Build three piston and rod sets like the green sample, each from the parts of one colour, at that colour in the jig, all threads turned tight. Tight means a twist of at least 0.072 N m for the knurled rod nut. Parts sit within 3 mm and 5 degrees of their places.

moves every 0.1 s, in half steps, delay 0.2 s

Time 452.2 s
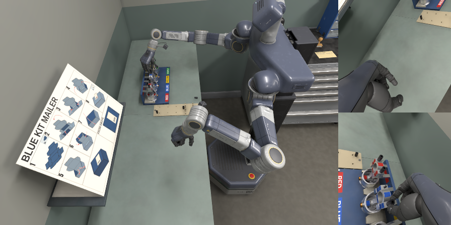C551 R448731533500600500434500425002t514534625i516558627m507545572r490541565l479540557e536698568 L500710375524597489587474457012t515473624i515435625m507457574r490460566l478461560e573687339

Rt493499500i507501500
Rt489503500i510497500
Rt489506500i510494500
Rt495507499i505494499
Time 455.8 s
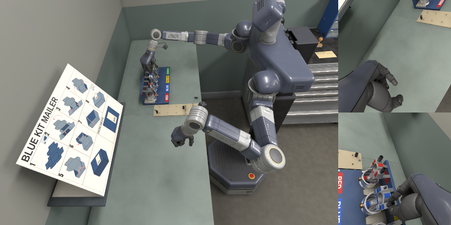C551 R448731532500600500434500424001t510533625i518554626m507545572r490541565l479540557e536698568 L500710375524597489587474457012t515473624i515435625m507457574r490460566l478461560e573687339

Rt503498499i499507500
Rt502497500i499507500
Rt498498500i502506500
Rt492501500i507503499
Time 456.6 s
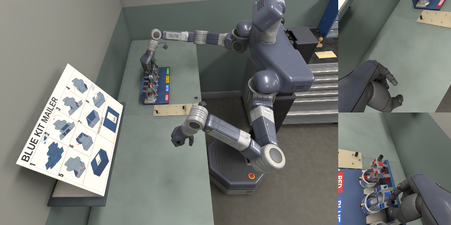C551 R448731533500600500434500425006t508531625i522559627m507545572r490541565l479540557e536698568 L500710375524597489587474457012t515473624i515435625m507457574r490460566l478461560e573687339

Rt507509499i495491498
Rt508505500
hold
Rt508504499i497495498
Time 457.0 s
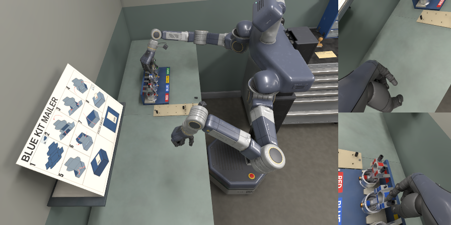C551 R448731533500600500434500425000t505539625i525553626m507545572r490541565l479540557e536698568 L500710375524597489587474457012t515473624i515435625m507457574r490460566l478461560e573687339

Rt508504499
Rt509505498i496495497
Rt509505498i496494497
Rt509506498i496494497
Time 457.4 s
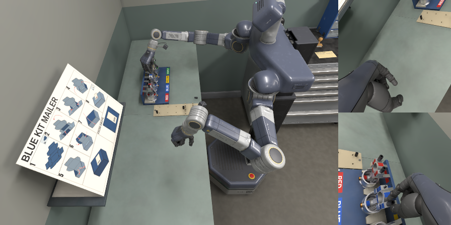C551 R448731533500600500434500425000t507537625i523554627m507545572r490541565l479540557e536698568 L500710375524597489587474457012t515473624i515435625m507457574r490460566l478461560e573687339

Ri496493498
Rt507508498
Rt503500500i498501500
Rt503497500i500503500
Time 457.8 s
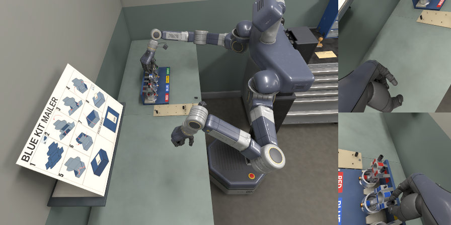C551 R448731533500600500434500425002t512534625i517557626m507545572r490541565l479540557e536698568 L500710375524597489587474457012t515473624i515435625m507457574r490460566l478461560e573687339

Rt502496500i500505500
Rt499497500i501504500
Rt494499500i506501500
Rt489503500i510497500
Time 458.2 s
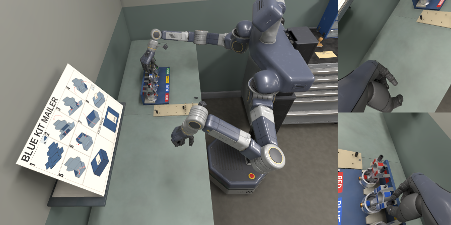C551 R448731533500600500434500425006t516531625i516560627m507545572r490541565l479540557e536698568 L500710375524597489587474457012t515473624i515435625m507457574r490460566l478461560e573687339

Rt489506500i511494500
Rt493507499i506494499
Rt500507499i500493499
Rt506508499i496491498
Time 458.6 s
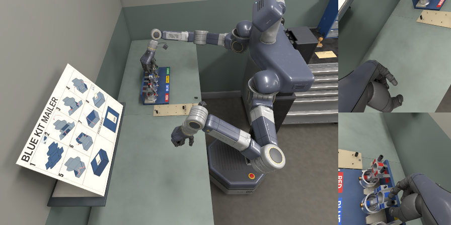C551 R448731533500600500434500425005t506532625i525559627m507545572r490541565l479540557e536698568 L500710375524597489587474457012t515473624i515435625m507457574r490460566l478461560e573687339

Rt508508499i495491498
Rt507504500i496495499
Rt507504499
Rt508504499i497495498
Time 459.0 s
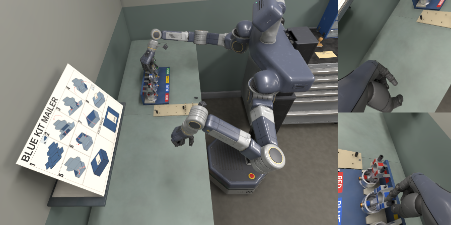C551 R448731533500600500434500425000t506539625i525552626m507545572r490541565l479540557e536698568 L500710375524597489587474457012t515473624i515435625m507457574r490460566l478461560e573687339

Rt508505499i496495498
Rt508505498i496495497
Rt509506498i496494497
Ri497493497
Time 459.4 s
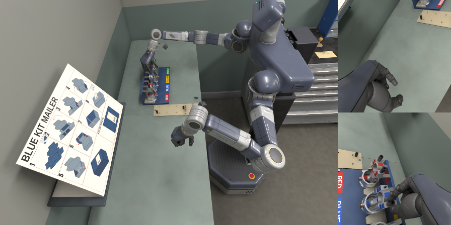C551 R448731533500600500434500425000t508536625i522555627m507545572r490541565l479540557e536698568 L500710375524597489587474457012t515473624i515435625m507457574r490460566l478461560e573687339

Rt508508498i498493498
hold
Rt503499500i498502500
Rt502496500i498505500
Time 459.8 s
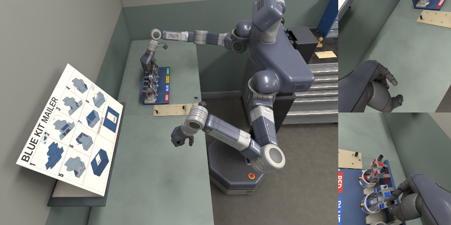C551 R448731533500600500434500425002t513534625i517557627m507545572r490541565l479540557e536698568 L500710375524597489587474457012t515473624i515435625m507457574r490460566l478461560e573687339

Rt501495500i499505500
Rt497497500i504503500
Rt491501500i509499500
Rt488505500i511495500
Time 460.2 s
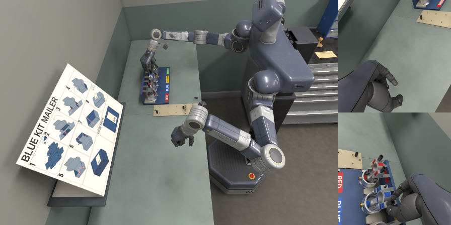C551 R448731533500600500434500425007t515531625i515561627m507545572r490541565l479540557e536698568 L500710375524597489587474457012t515473624i515435625m507457574r490460566l478461560e573687339

Rt491507499i508494499
Rt497507499i502493499
Rt504508499i497492498
Rt507509499i495491498
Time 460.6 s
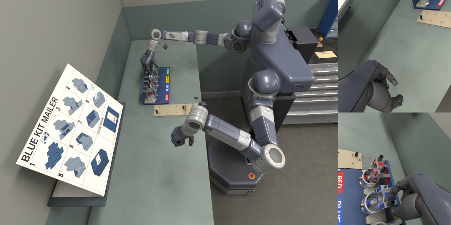C551 R448731533500600500434500425003t504533625i527558627m507545572r490541565l479540557e536698568 L500710375524597489587474457012t515473624i515435625m507457574r490460566l478461560e573687339

Rt508505500i496494499
hold
Rt507504499i497495498
Rt508505499
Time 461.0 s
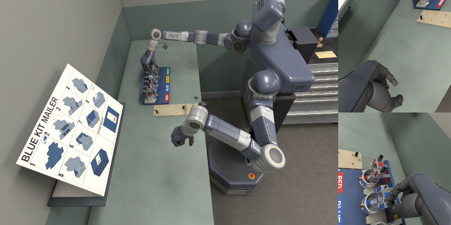C551 R448731533500600500434500425000t506538625i524554626m507545572r490541565l479540557e536698568 L500710375524597489587474457012t515473624i515435625m507457574r490460566l478461560e573687339

Rt508505498i496495497
Rt508506498i496494497
Rt508507498
Rt508508498i497493498
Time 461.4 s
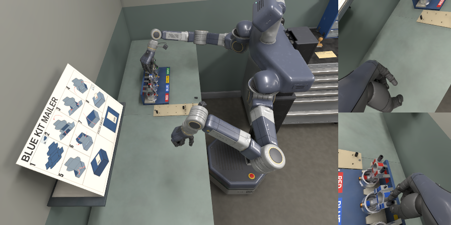C551 R448731533500600500434500425000t508536625i521555627m507545572r490541565l479540557e536698568 L500710375524597489587474457012t515473624i515435625m507457574r490460566l478461560e573687339

hold
Rt504499500i498501500
Rt503496500i500503500
Rt502495500i500504500
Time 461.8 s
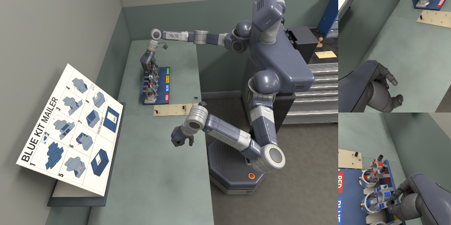C551 R448731533500600500434500425002t513534625i516557627m507545572r490541565l479540557e536698568 L500710375524597489587474457012t515473624i515435625m507457574r490460566l478461560e573687339

Rt498497500i502503500
Rt492500500i506501500
Rt489504500i510497500
Rt489506500i510495500
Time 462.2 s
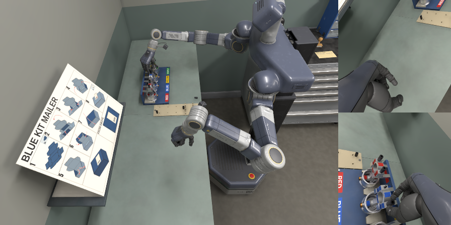C551 R448731533500600500434500425007t516530625i516560627m507545572r490541565l479540557e536698568 L500710375524597489587474457012t515473624i515435625m507457574r490460566l478461560e573687339

Rt495507499i506494499
Rt502508499i500492499
Rt507509499i495491498
Rt507508499i494491498
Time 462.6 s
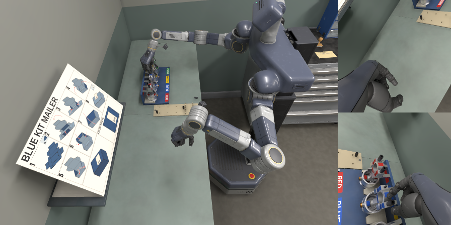C551 R448731533500600500434500425001t503535625i527557627m507545572r490541565l479540557e536698568 L500710375524597489587474457012t515473624i515435625m507457574r490460566l478461560e573687339

Rt507504499i496495498
Ri497495498
Rt508504499
Rt509505499i497496498
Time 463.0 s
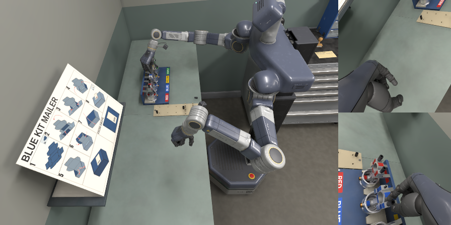C551 R448731533500600500434500425000t505539625i523553627m507545572r490541565l479540557e536698568 L500710375524597489587474457012t515473624i515435625m507457574r490460566l478461560e573687339

Rt510506498i497497498
Rt510507498i496496498
Rt510508498i496496498
Rt509509498
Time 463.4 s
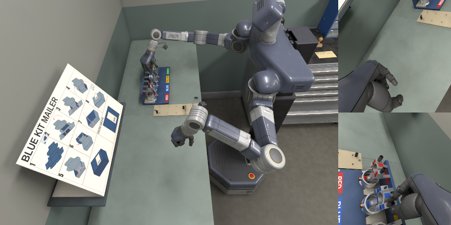C551 R448731532500600500434500424000t507535625i521553626m507545572r490541565l479540557e536698568 L500710375524597489587474457012t515473624i515435625m507457574r490460566l478461560e573687339

hold
Rt504500499i499505500
Rt503497499i499508500
R504500502t501497499i500507500
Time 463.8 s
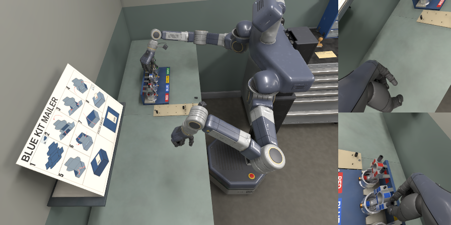C551 R448731532500600500434500425002t513532625i516554626m507545572r490541565l479540557e536698568 L500710375524597489587474457012t515473624i515435625m507457574r490460566l478461560e573687339

Rt496499500i505504499
Rt490502500i509499500
Rt489506500i511496500
Rt492507500i507494500
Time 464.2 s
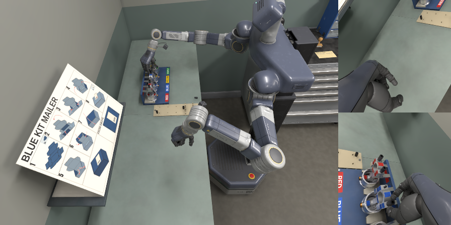C551 R448731533500600500434500425008t514529625i517561626m507545572r490541565l479540557e536698568 L500710375523597489587474457012t515473624i515435625m507457574r490460566l478461560e573687339

Rt499507500i502493499
Rt505508499i497491498
Rt508509499i495491498
Rt508505500i496495499
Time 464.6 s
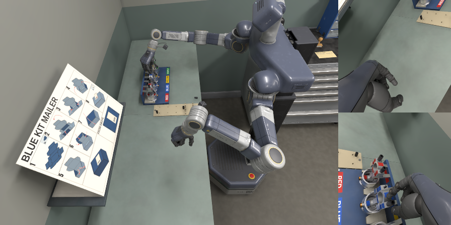C551 R448731533500600500434500425000t503536625i527556626m507545572r490541565l479540557e536698568 L500710375524597489587474457012t515473624i515435625m507457574r490460566l478461560e573687339

Rt507504500
Ri497495498
Rt507505498i496495497
Rt509505498i496495497
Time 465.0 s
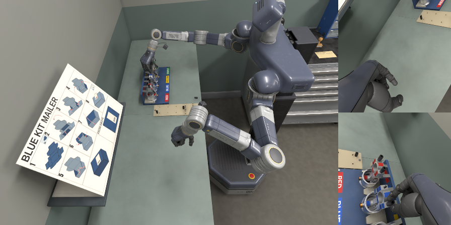C551 R448731533500600500434500425000t507538625i524553627m507545572r490541565l479540557e536698568 L500710375524597489587474457012t515473624i515435625m507457574r490460566l478461560e573687339

Ri496494498
Rt509507498i497494498
Ri497493498
Rt507509497
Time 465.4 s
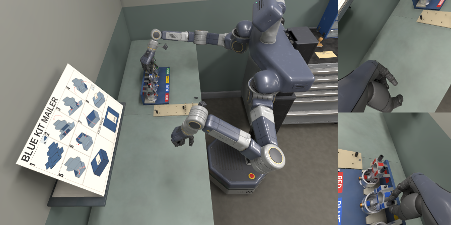C551 R448731533500600500434500425000t510535625i520556626m507545572r490541565l479540557e536698568 L500710375524597489587474457012t515473624i515435625m507457574r490460566l478461560e573687339

Rt503499500i498502500
Rt502496500i499504500
Rt501496500i499505500
Rt498497500i503503500
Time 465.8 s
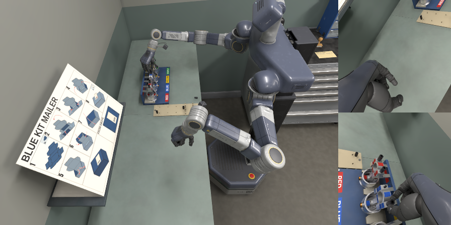C551 R448731533500600500434500425003t514534625i516557627m507545572r490541565l479540557e536698568 L500710375524597489587474457012t515473624i515435625m507457574r490460566l478461560e573687339

Rt492500500i508500500
Rt488504500i511496500
Rt489506500i509494500
Rt496507499i504494499
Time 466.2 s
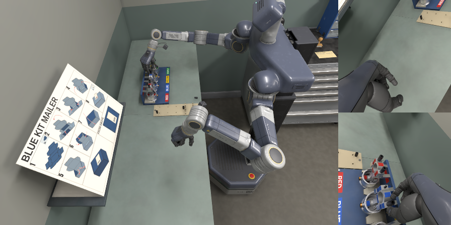C551 R448731533500600500434500425008t512530625i519561627m507545572r490541565l479540557e536698568 L500710375524597489587474457012t515473624i515435625m507457574r490460566l478461560e573687339

Rt503509499i498492498
Rt508509499i495491498
Rt509505500
Ri497495499
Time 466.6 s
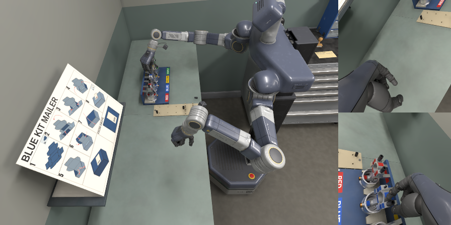C551 R448731533500600500434500425000t504538625i526554626m507545572r490541565l479540557e536698568 L500710375524597489587474457012t515473624i515435625m507457574r490460566l478461560e573687339

Rt507504499i497495498
Rt508505499i497495498
Rt508505498i496495497
Rt509506498i496495497
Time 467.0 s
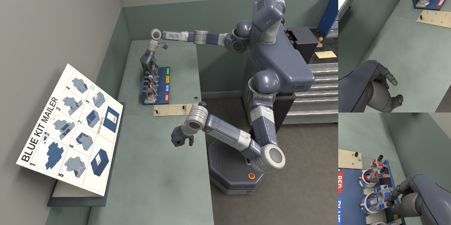C551 R448731533500600500434500425000t507537625i524554627m507545572r490541565l479540557e536698568 L500710375524597489587474457012t515473624i515435625m507457574r490460566l478461560e573687339

Ri496494497
Rt509507498i497493498
hold
Rt505499500i498501500
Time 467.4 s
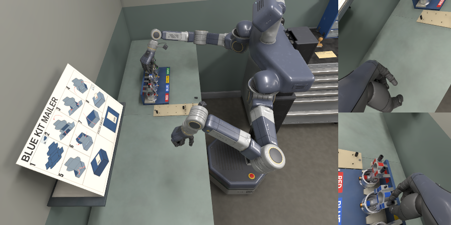C551 R448731533500600500434500425001t510535625i519556626m507545572r490541565l479540557e536698568 L500710375524597489587474457012t515473624i515435625m507457574r490460566l478461560e573687339

Rt504497500i499503500
Rt504495500i499505500
Rt500497500i501504500
Rt494499500i506502500
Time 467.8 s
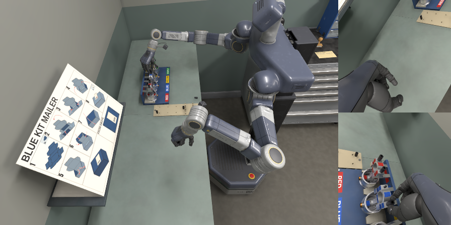C551 R448731533500600500434500425004t514532625i516558627m507545572r490541565l479540557e536698568 L500710375524597489587474457012t515473624i515435625m507457574r490460566l478461560e573687339

Rt489503500i510498500
Rt489506500i511495500
Rt493507499i506493499
Rt500508499i500492499
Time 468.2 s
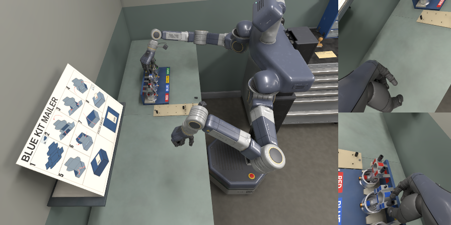C551 R448731533500600500434500425008t512530625i519562627m507545572r490541565l479540557e536698568 L500710375524597489587474457012t515473624i515435625m507457574r490460566l478461560e573687339

Rt506509499i496491498
Rt508508499i495491498
Rt507504500i496495499
Rt507504499
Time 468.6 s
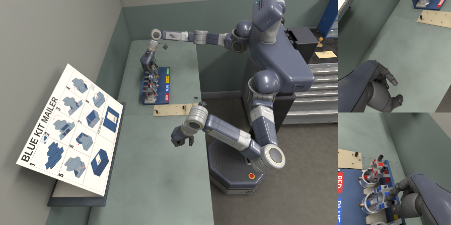C551 R448731533500600500434500425000t505538625i526553626m507545572r490541565l479540557e536698568 L500710375524597489587474457012t515473624i515435625m507457574r490460566l478461560e573687339

Rt508504499i497495498
Ri496495498
Rt509505498i496495497
Rt510506498i496495497
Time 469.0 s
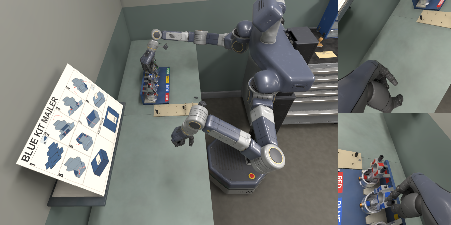C551 R448731533500600500434500425000t506538625i523553627m507545572r490541565l479540557e536698568 L500710375524597489587474457012t515473624i515435625m507457574r490460566l478461560e573687339

Ri497494497
Rt510507498
Ri499493498
Rt506497500i498503500
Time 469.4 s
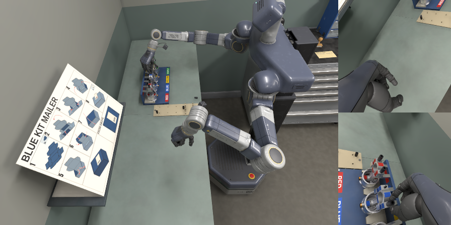C551 R448731533500600500434500425000t509536624i518556626m507545572r490541565l479540557e536698568 L500710375524597489587474457012t515473624i515435625m507457574r490460566l478461560e573687339

Rt505494500i498506500
Rt504494501i499506500
Rt498497500i504503500
Rt492501500i509499500
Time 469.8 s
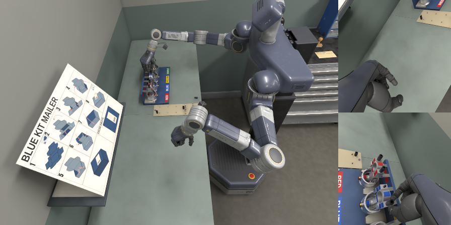C551 R448731533500600500434500425004t514533624i516559626m507545572r490541565l479540557e536698568 L500710375524597489587474457012t515473624i515435625m507457574r490460566l478461560e573687339

Rt488505500i511495500
Rt491507500i508494500
Rt497507500i502493500
Rt504508500i497492499
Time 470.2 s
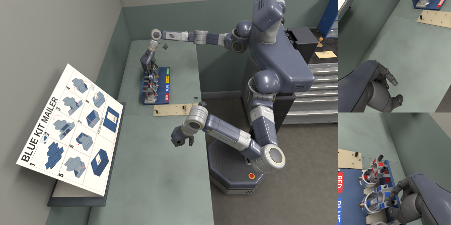C551 R448731533500600500434500425006t507531625i524560626m507545572r490541565l479540557e536698568 L500710375524597489587474457012t515473624i515435625m507457574r490460566l478461560e573687339

Rt507509499i495491498
Rt508505500i496494498
hold
Rt508504499i497495498
